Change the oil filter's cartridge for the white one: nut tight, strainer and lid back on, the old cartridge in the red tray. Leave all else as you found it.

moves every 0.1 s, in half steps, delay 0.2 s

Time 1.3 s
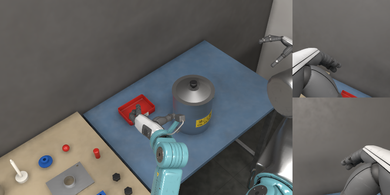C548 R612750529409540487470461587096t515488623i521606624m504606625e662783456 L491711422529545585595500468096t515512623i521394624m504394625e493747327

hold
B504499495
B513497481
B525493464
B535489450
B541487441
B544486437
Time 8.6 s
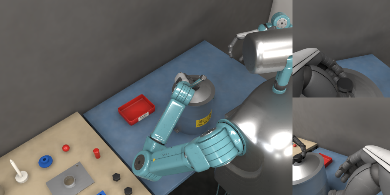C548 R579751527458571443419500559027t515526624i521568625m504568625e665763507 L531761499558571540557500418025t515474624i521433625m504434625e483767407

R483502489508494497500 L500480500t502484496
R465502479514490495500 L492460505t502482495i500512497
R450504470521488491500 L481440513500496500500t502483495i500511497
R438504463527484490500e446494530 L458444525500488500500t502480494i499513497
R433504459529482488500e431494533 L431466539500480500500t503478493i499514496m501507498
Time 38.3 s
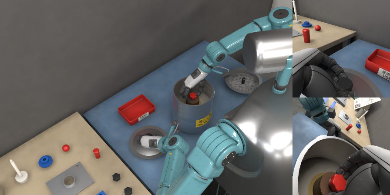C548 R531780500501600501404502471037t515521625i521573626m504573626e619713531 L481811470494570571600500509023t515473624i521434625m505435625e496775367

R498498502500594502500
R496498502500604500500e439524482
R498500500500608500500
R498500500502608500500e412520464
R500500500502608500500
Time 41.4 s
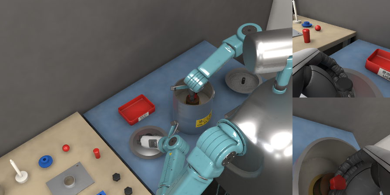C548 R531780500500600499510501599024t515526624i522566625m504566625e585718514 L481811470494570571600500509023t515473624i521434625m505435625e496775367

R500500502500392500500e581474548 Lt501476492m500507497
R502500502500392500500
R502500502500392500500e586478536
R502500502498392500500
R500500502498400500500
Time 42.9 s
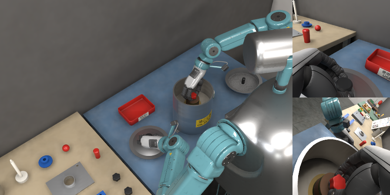C548 R531780500500600501428501431024t516527624i522566625m504565625e616716531 L481811470494571571600500509023t515472624i521434625m504435624e496776367

R498500502500390500500
R498500502500388500500
R498500500502390498500t500525491e398492437
R500500500502390498500
R500500500502390498500
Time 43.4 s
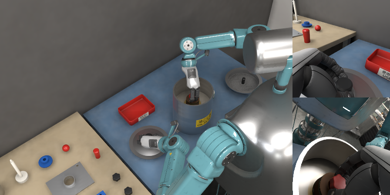C548 R531780500499600500516500401024t516527624i522566625m504565625e596725522 L481811470494571571600500509023t515472624i521434625m504435624e496775367

R498500500502390500500e430484435
R498498500502390500500
R500498500502390498500
R500498500502420498500
R500500498502464498500e491488489
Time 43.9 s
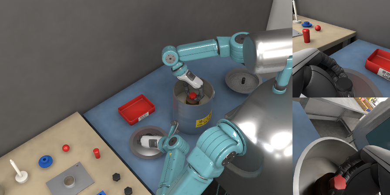C548 R531779500498600499591501459024t515527624i522566625m504565625e577721506 L481811470494570571600500509023t515472624i521434625m504435624e496776367

hold
hold
R500498500502502500500t501523493i499484495m501493497
R500498500502506500500t500510498i499493498m500497499
R500500498502506500500t500499500i500501500m499500500
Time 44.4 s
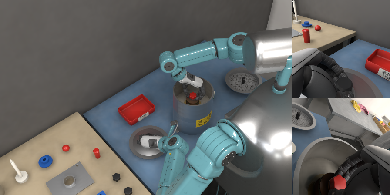C548 R531779500499600499599500483024t515527624i522566625m504565625e574719503 L481811470494570571600500509023t515472624i521434625m504435624e496776367

R500500500502514500500m500501500
R500500500500548500500t500499500i500502500m500502500
R500500500500584500500t500498500i500502500m500502500
R500500500500604500500t501496500i500503500m500504500e537514543
R500500502500608500500t501495500i499505500m500505500
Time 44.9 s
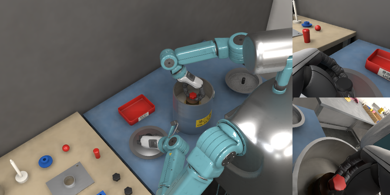C548 R531779500499600500591501458028t515525624i522569626m504567625e575720504 L481811470494570571600500509023t515472624i521434625m504435624e496776367

R500500502500608500500t500497500i499503500e570510565
R502500500498608500500t500499500
R502500500498608500500e594506565
R502500500500608500500
R500500500500606500500
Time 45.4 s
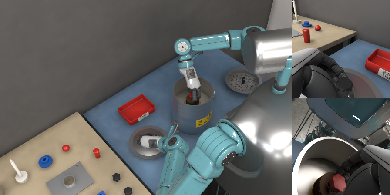C548 R531780500500600501516501401037t515520624i521573626m504572625e590724518 L481811470494570571600500509023t515472624i521434625m504435624e495776367

R500500500500606502500e591484541
R500500500500598502500
R502498500500590502500
R500500500500584502500e539452513
R500500498498580502500
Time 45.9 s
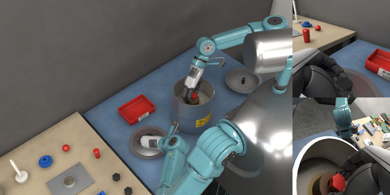C548 R531779500501600502430502428037t515521624i521573626m504573625e613721530 L481811470494570571600500509023t515472624i521434625m504435624e496776367

R502500498498576500500e514472503
R502500498498576500500
R500500500500578500500
R498500500500580500500
R496498502500590502500
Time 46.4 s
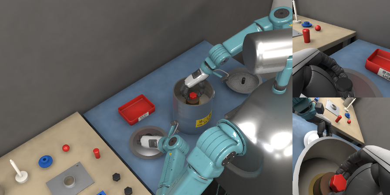C548 R531780500501600501400501491037t515521624i521573626m504573625e619713531 L481811470494570571600500509023t515472624i521434625m504435624e495776367

R498500502500602502500e441522482
R498500500502608500500
R498500500502608500500
R498500500500610500500e413524458
R500500500500610500500e415510452
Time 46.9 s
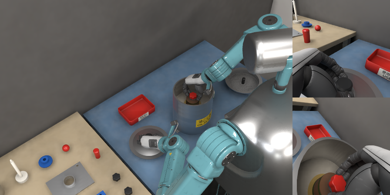C548 R531779500501600500429501571037t515521624i521573626m504573625e608718528 L481811470494570571600500509023t515472624i521434625m504435624e496776367

R500500498500608498500e416478446
R500500498500608498500e422468444
R500500500502608498500
R500500500500602498500e451514454
R502500500500568500500
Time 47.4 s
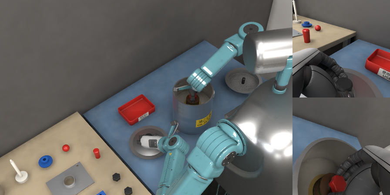C548 R531779500500600499520501598037t515521624i521573626m504573625e586718516 L481811470494570571600500509023t515472624i521434625m504435624e496776367

hold
R500500500500504500500
hold
hold
R500500500t500505500i500494500m501495500
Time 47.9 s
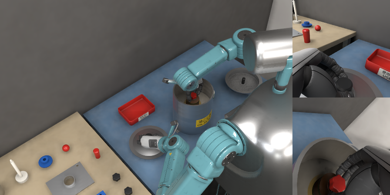C548 R531779500500600499557501582037t515521624i521573626m504573625e580720510 L481811470494570571600500509023t515472624i521434625m504435624e496776367

hold
Rt500505500i500494500m500495500
Rt500504500i500494500m500495500
Rt500499500i500499500m500495500
Rm500498500
Rt500510498i500493498m500498499
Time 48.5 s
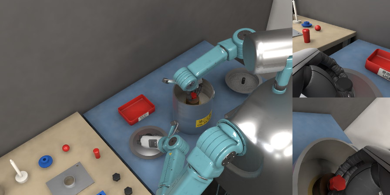C548 R531779500500600499557501582028t515524625i521567626m504566626e580720510 L481811470494570571600500509023t515472624i521434625m504435624e496776367

Rt501520495i499486496m500496498
Rt502521495m500495498
Ri499486496m500494498
R500500500500480500500
R500500500500440500500t501520494i500485495m501493497
R500500500500406500500e543486541
R500500500500394500500t501521493i499485495
R500500500500392500500t501524492i499484495m500492497
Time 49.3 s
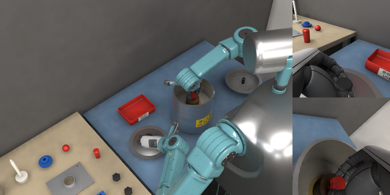C548 R531779500500600499540501592025t516526624i521566626m504566625e582718512 L481811470494570571600500509023t515472624i521434625m504435624e495776367

R500500500500392500500t502526491i499482494e571466549
R502500500500392500500
R502500502498392500500e587474544
R500500502498392500500
R500500502500392500500e576480528
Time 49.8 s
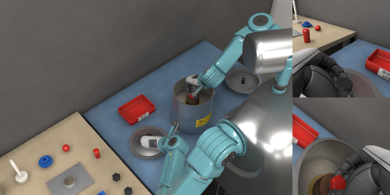C548 R531779499501600500446500584024t515526624i522565625m504565625e599712524 L481811470494570571600500509023t515472624i521434625m504435624e495776367

R500500502500398500500
R500500502498412500500
R502500502498422500500
R500500502498430500500
R500500502498436500500
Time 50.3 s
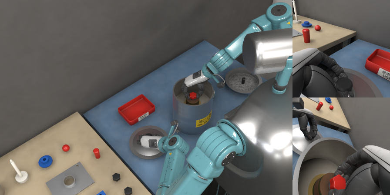C548 R531779499501600501400501507024t515527624i523565625m504565625e616707530 L481811470494570571600500509023t515472624i521434625m504435624e495776367

R498500504500440500500
R498500502500440500500e502566506
R498500502500428500500e494600502
R498500502500412500500
R500500502500400500500
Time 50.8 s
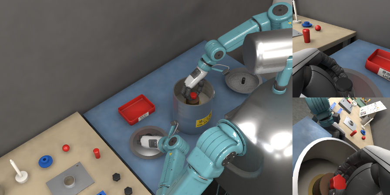C548 R531779499500600501413501450024t515527624i523565625m504565625e617710531 L481811470494570571600500509023t515472624i521434625m504435624e495776367

R498500502500394500500
R498500502500390500500
R498500502502390500500
R498500500502390498500
R498500500502390498500e403486431
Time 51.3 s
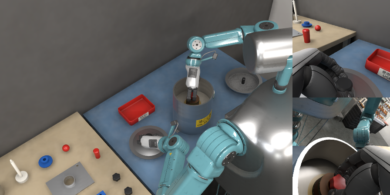C548 R531779500499600500484500401023t515527624i523566626m504565625e602724525 L481811470494571571600500509023t515472624i521434625m504435624e496775367

R498500500502390498500
R498500500502390498500
R500500500502390500500
R500498500502390500500e465478461
R498498500502418498500
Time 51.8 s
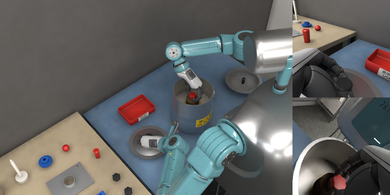C548 R531779500499600499574500433023t515527624i523566626m504565625e579723508 L481811470494570571600500509023t515472624i521434625m504435624e496775367

R498498500504460498500t503525492i497481494m501491497
R500500500
hold
hold
R498500500500502500500t502518495i499487496m501494498
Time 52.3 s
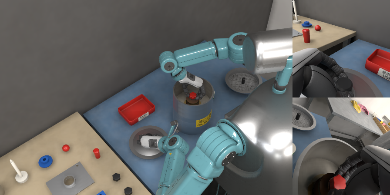C548 R531779500499600499599501483024t516527624i522566626m504565625e574720503 L481811470494570571600500509023t515472624i521434625m504435624e495776367

R498500500500506500500t501505499i500496499m500498499
R498500500500508500500t500499500i500501500m500501500
R500500500500514500500t500499500i500501500m500501500
R500500500500548500500t500498500i500502500m500502500
R500500500500584500500t500498500i500502500m500502500e522508526
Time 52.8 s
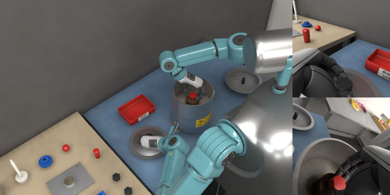C548 R531779500499600500598500479027t515525624i522567626m504567625e574720503 L481811470494570571600500509023t515472624i521434625m504435624e496776367

R500500500500604500500t500494500i500506500m500506500
R500500500500608500500t500496500i499505499m500505500
R500500500500608500500i500503499e572510565
R502500502500608500500
R502500500498608500500e594504565
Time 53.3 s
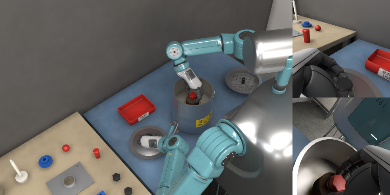C548 R531779500499600501553501415038t515520624i521573626m504572625e582723511 L481811470494570571600500509023t515472624i521434625m504435624e495776367

R502500500498608502500
R500500500500606502500t500501500
R500500500500606500500e589484541
R500500500500602500500
R500500500500596502500e559450520
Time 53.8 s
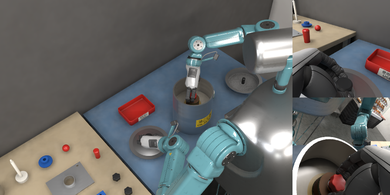C548 R531779500500600501459501409038t515520624i522573625m504573625e605723527 L481811470494570571600500509023t515472624i521434625m504435624e496775367

R502500498500586502500e537434511
R502500498498576502500
R502500498498570500500e516484503
R500500498498574500500e510528503
R498500500500584500500
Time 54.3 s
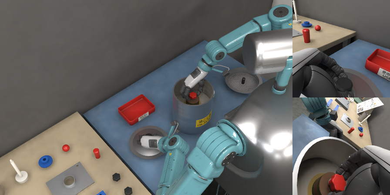C548 R531779500501600501406501465037t515521624i522573625m504573625e618710531 L481811470494570571600500509023t515472624i521434625m504435624e495776367

R498500502500592502500
R496498502500600502500
R498498502500606502500
R498498500502610500500e418520470
R498500500502610500500
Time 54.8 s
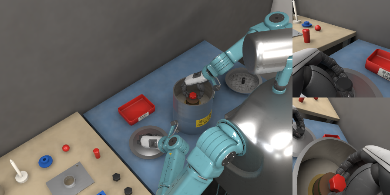C548 R531779500501600500410501544037t515521624i522573625m504573625e615718530 L481811470494570571600500509023t515472624i521434625m504435624e495776367

R498500500500608498500e411522454
R500502500500608498500e415504450
R502502500500608498500e416470446
R500500500502608498500e426468447
R500498500502608500500e439496450
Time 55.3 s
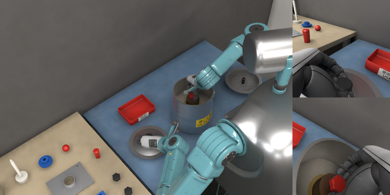C548 R531779500500600499486501599037t515521624i522573625m504573625e594722521 L481811470494571571600500509023t515472624i521434625m504435624e496776367

R500500498500594500500e455504459
R500500498500556500500
hold
hold
Rt500501500m500499500
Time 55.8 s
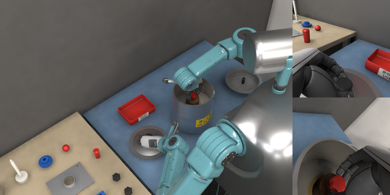C548 R531779500500600499557501582037t515521624i522573625m504573625e580719510 L481811470494570571600500509023t515472624i521434625m504435624e495776367

Rt500505500i500496500m500495500
hold
Rt500505500i500496500m500495500
Rt500501500i500496500m500495500
Rt500499500i500496500m500495500
Ri500498500m500499500
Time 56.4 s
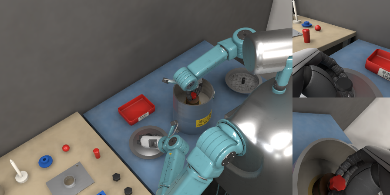C548 R531779499500600499557501582029t515525624i522570625m504568625e580719510 L481811470494570571600500509023t515472624i521434625m504435624e495776367

Rt501509498i499497499m500498499
Rt502520495i499492498m500495498
Rt503528491i499486495m500492496
Ri499485495m501491496
R500500502500470500500i499484495m501490496
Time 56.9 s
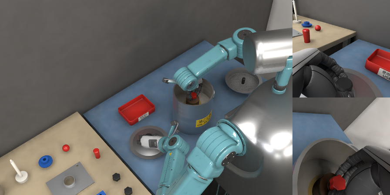C548 R531779499500600499557501582025t515527624i521567625m504566626e580719510 L481811470494570571600500509023t515472624i521434625m504435624e495776367

R500500502500426500500e532490530 Lt502476492i499517494m501506498
R500500502500398500500t502525492
R500500502500392500500
R500500502500390500500
R500500502500390500500
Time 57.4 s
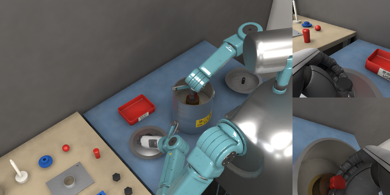C548 R531779499500600499507501600024t516527624i521567625m504565625e585717515 L481811470494570571600500509023t515472624i521434625m505434625e496775367

R500500502500390500500e581472546
R500500502500390500500
R500500500500390500500e584478534
R500500500500390500500
R500500500498400500500
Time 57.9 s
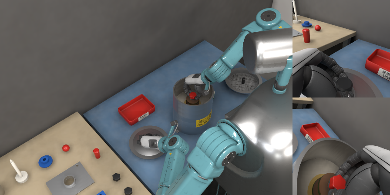C548 R531779500501600500420501560024t516527624i521567625m504565625e605711527 L481811470494570571600500509023t515472624i521434625m505434625e496775367

R500500500498414500500e532472506
R500500500498424500500
R500500500500432502500
R500500502500436502500
R498500502500438500500t500526491m500492497e502544506
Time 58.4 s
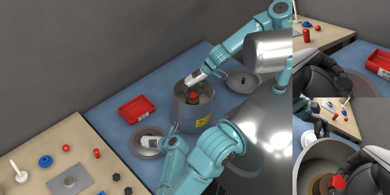C548 R531779500502600500401502484024t516527624i521567625m504565625e616704530 L481811470494570571600500509023t515472624i521434625m505434625e496775367

R498500500500436500500e500580506
R500500500500422500500e488602499
R500500500500408500500
R500500500500396500500
R500500500500392500500
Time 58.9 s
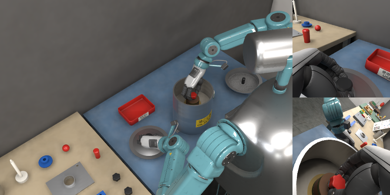C548 R531779500501600501430501429024t516527624i521567625m503565625e616717531 L481811470494570571600500509023t515472624i521434625m505434625e496775367

R500500500500390500500
R500500500500390500500e400498445
R500500500500388500500
R500500500502388498500
R500500500502390498500e419484430
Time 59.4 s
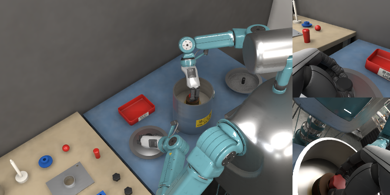C548 R531779500499600500519500402024t516527624i521567625m503565625e595724521 L481811470494571571600500509023t515472624i521434625m505434625e496776367

R500500500502390498500t499525491i500484495
R500500500504390500500
R500498500504394500500e470480466
R500498500502430498500
R502500500502470498500
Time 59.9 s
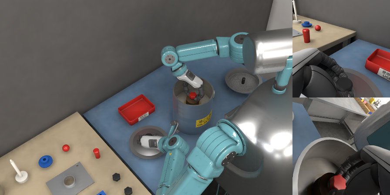C548 R531779500498600499592501462024t514528624i522567625m503566625e576721506 L481811470494570571600500509023t515472624i521434625m505434625e495776367

hold
hold
hold
R500498500t504524492
R500494500
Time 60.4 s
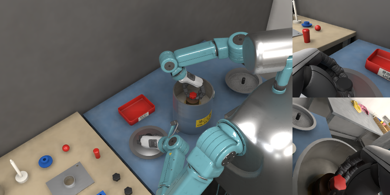C548 R531779500499600499599501483024t512528624i522567625m503566625e574719503 L481811470494570571600500509023t515472624i521434625m505434625e495776367

R500490500
R500490500e498486500
R500492500
hold
hold
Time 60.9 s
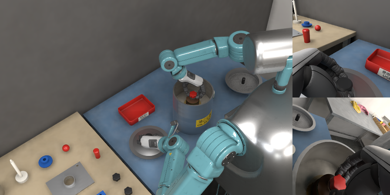C548 R531777500499600500599501483024t513528624i522567625m503566625e574718503 L481811470494570571600500509023t515472624i521434625m505434625e495776367

hold
R500500500500546500500t504523492i499485495 Lt502486497i499509498m500504499
R500500500500594500500t504521493i499487496m501492497 L500498500t500499500i500501500m500501500
R502500502500614500500t504519495i499488497m501493498e539514545 Lt500501500i500499500m500499500
R502500502500614500500t503518495i499489497 L500496502t500501500i500499500m500498500
R500500500500614500500t502517495m501494498e573506567 L500486500t500501500i500498500m500498500
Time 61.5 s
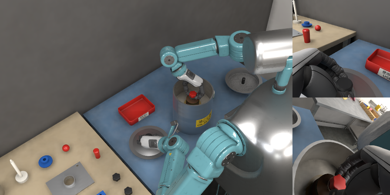C548 R531777499499600500588501453024t514527624i522567625m503566625e576719506 L481811470494570571600500509025t515473624i521433625m504434625e495776367

R500500500498616500500i499489497 L500474500t500502500i500498500m500497500
R500500500498616500500t501516496e599502569 L500462500t500508500i500492500m500492500
R502500500500614502500m500494498 L502450500t500514499i500487500m500485499
R502498498500614502500 L504428502498506504500t500517500i500483500m500483500e473484510
R502496498498608502500i499490497 L510412507494514506500t500513500i500487500m500487500e463476517
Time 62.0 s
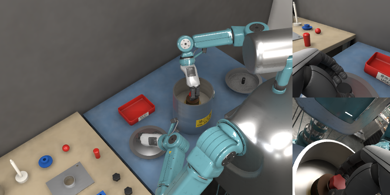C548 R531777500500600501503501400025t515527624i521567625m504566625e596721522 L481806470494570571600500509033t515477625i521429625m504429625e494775367

R500486498498568502500t501516496 L519416513491524509500e463476519
R500470498498526502500 L525432518489530511500m500498500e465478520
R506448502500506500500 L525448518489534513500
R518432505500506500500 L525456520489534513500
R547434515500514500500e559458512 L527462520489534513500
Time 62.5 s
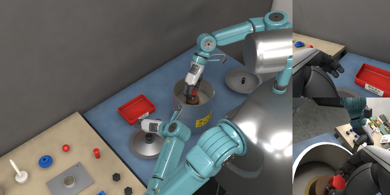C548 R531774500500600501436500423025t515527624i521567625m504565625e614716530 L485787472500574567600506493067t515494625i521412626m504412625e486770371

R574448525500524500500e589456512 L529466520487536513500
R594470535498530500500 L529466520487536511500
R600490535498534500500 L527464520489534511500
R596514533498536500500 L527468518489534513500
R586528530500536498500 L529468520489534513500
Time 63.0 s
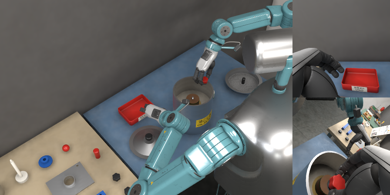C548 R545759505500600501424500435024t515527624i521567625m504565625e632706532 L493777477510582557591515461068t515495625i521412626m504412625e479764377

R574546525500536498500e587512482 L529470520489534513500
R561560522500536500500e572516481 L529470520489534511500
R549578518498536500500e557526482 L529472520489534511500
R539592515498536498500e541534487 L530474522489534513500
R531602510500534498500e525538492 L532476522489534513500
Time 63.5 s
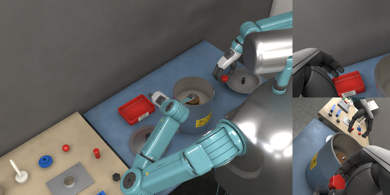C548 R567769512500600500407500463024t515527624i521567625m504565625e659709529 L500769481516589544572520434068t515495625i521412626m504412625e473759387

R525606510500532500500e515546493 L532480522487534513500
R520606507500528500500e508550495 L532480524487534513500
R518606505500524500500e500552496 L534484525489534511500
R512598503500514500500e490546499 L536488523489534511500
R506584502502508500500 L536490525489534513500
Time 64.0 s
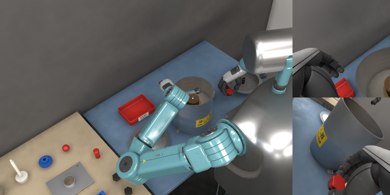C548 R575795515500600499400500493024t515527624i521567625m504565625e665720526 L509763487516595529545519413068t515495625i521412626m504412625e471754400

R502560502 L538492525489534513500
R500540502 L540496525489534511500
R500526502 L540500525489534511500
R500520500 L540502527489534513500
R500514500 L540508527489534513500
